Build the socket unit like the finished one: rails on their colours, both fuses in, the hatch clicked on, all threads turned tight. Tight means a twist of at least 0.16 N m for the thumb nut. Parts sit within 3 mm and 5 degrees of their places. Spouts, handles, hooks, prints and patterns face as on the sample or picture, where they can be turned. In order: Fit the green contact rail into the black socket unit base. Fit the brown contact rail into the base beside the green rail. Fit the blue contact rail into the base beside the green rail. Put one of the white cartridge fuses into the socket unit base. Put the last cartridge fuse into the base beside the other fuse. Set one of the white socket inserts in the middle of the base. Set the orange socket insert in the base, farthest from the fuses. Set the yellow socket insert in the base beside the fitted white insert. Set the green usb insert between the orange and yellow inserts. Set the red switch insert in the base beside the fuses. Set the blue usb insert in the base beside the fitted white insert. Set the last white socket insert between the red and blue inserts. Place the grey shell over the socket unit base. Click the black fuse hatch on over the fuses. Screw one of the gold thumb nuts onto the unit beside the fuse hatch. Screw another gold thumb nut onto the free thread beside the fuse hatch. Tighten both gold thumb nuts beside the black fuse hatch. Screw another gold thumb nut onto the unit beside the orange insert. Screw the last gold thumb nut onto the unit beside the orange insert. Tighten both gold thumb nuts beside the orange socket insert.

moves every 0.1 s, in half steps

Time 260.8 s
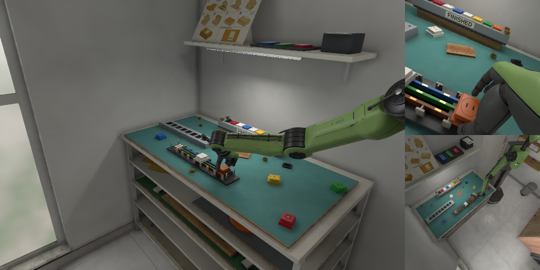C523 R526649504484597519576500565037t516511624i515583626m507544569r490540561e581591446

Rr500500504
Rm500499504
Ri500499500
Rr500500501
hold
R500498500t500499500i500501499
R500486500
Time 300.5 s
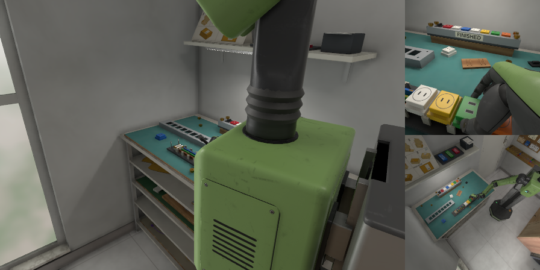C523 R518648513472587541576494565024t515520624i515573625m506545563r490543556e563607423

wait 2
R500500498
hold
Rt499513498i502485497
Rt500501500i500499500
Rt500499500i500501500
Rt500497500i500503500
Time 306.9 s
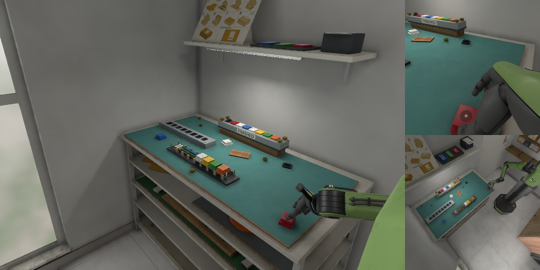C523 R580648429458585532559499581038t515511624i515583626m506544574r490540566e651596362

hold
hold
hold
R496504501
R491512504498498498500
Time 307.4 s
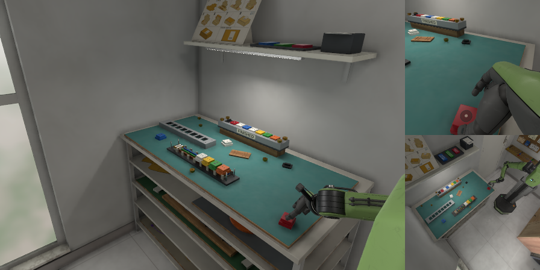C523 R579649429458585532559499581038t515511624i515583626m506544574r490540566e650597362

R491518504497498494500
R494522503495500495500
R496526503495500495500
R498524502495500495500
R500516500
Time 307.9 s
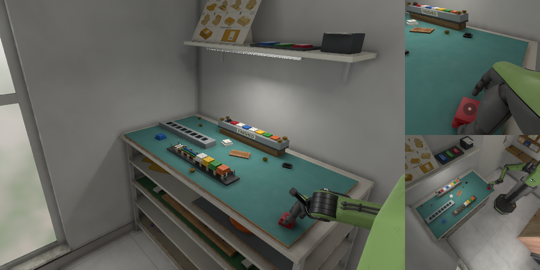C523 R578655430461588528558500581038t515511624i515583626m506544574r490540566e645606358

hold
hold
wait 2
Rt500504500i500496500
Rt500505500
Rt500505500i500496500
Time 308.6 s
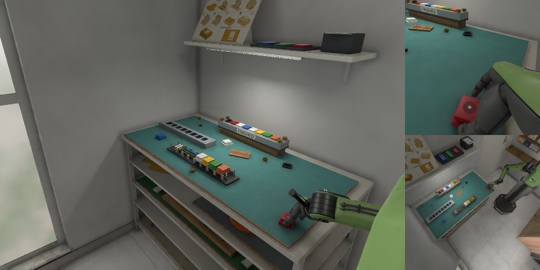C523 R578656430462588527558500581036t515512624i515581626m506544574r490540566e645606358

Rt500504500i500495500
Rt500504500i500495500
Ri500495500
Rt500504500i500494500
Rt500504500i500494500
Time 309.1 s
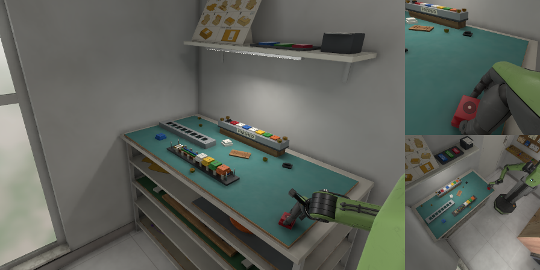C523 R578656430462588527558500581026t515518624i515574626m506544574r490540566e645606358

Rt500501500i500498500
Rt501509499i501490498m500500499r500500499
Rt501518496i502481495m500500497r500500497
Rt502525494i503476493
Rt501517497i501483496m500500497r500500497
Rt500510499i500490498m500500497r500500497
Rm500500497
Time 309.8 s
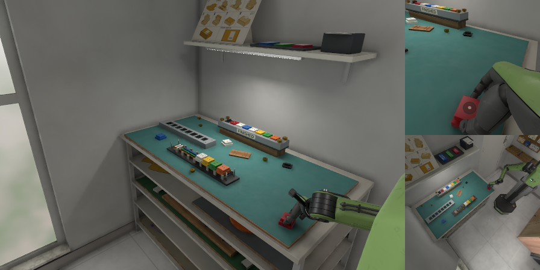C523 R578656430462588527558500581025t515519625i515573626m506544569r490540561e645606358

Rt501513498i502487497m500500497r500500497
Rt501511498i502489498m500500497r500501497
R500496500i501490498m500500497
R498474498504500499500m500500497r500501498
R498450498508502499500m500500497r500501498
R500444498508502499500
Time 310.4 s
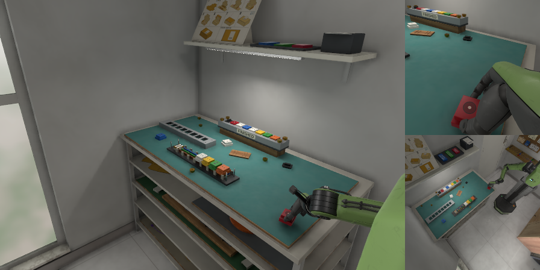C523 R578650430462588530559498581024t515519624i515573625m506544564r490542557e646603360

R500450498508502497500t500510498i501489498m500501499r500501499
R500470498
hold
R500498500
hold
R500500500
hold
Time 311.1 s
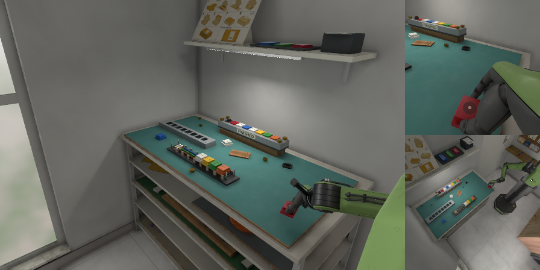C523 R578643430464587534560494580025t515519624i515573625m506545563r490542556e648599363

B502500500
B508500501
B516500502
R496502503500500500500 B525500503
B533500504
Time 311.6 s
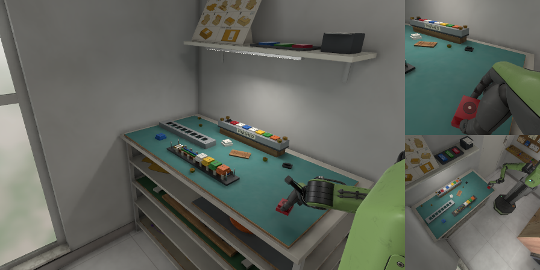C523 R573643434463587534559494580025t515519624i515573625m506545563r490542556e643599368

B541500505
B548500506
B554500506
B558500506
B562501506
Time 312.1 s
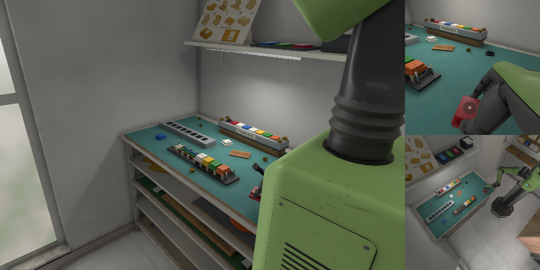C523 R552643454463587533558494581025t515519624i515573625m506545563r490542556e623599389

B566501507
B568501506
B570500505
B570500505
Rt499510498i502489498r500501500 B568501507
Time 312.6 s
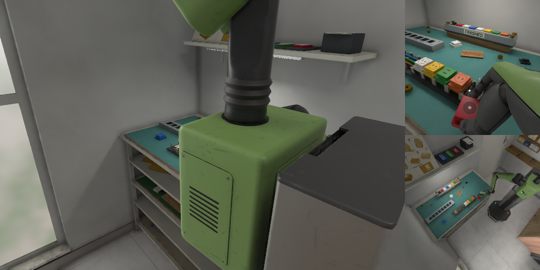C523 R521644481462587532556494583025t515519624i515573625m506545563r490542556e594599417

B566501508
B563500505
B559500504
B554500505
B549500505
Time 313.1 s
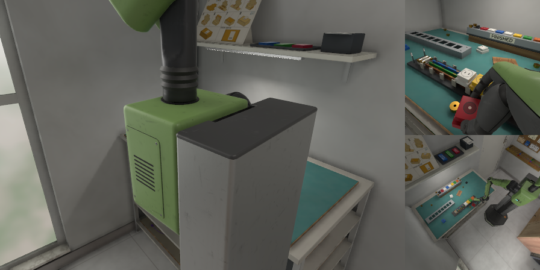C523 R493644504462587531554494584025t514519624i516573626m506545563r490543556e568599442

B541500504
B534500504
B526500503
Rt502510499 B518500502
B510500501
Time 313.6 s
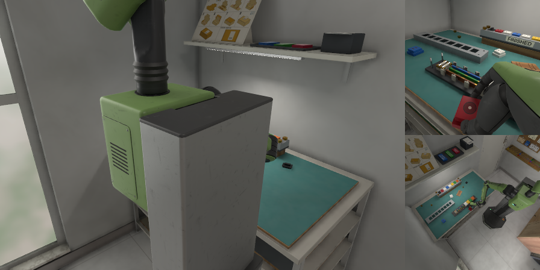C523 R479644516461587530553494585025t514519624i516573626m506545563r490543556e554599454

hold
hold
hold
hold
hold
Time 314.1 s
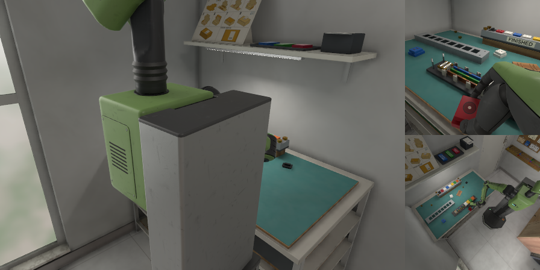C523 R478643516461587531553494585025t515519624i516573626m506545563r490543556e554599455

R497492519503500495500
R499484539506500491500
R497482562507502484500
R496482580505504481500
R496484590501512486500t501512498
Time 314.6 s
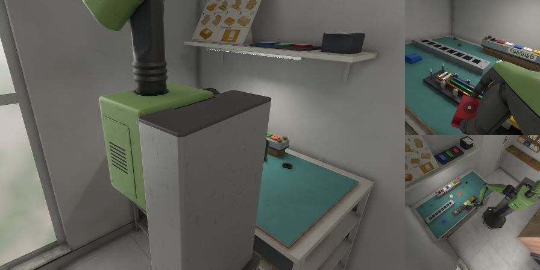C523 R478640529471589534553485584025t515519624i516573626m506545563r490543556e546604458

R500488591499520492500
R502490587496524503500t502514498i501486497
R501494583498526513500t502516497i501483496
R502498575501524516500t502519496i502481495
R504502564501522518500t501521495i502478494
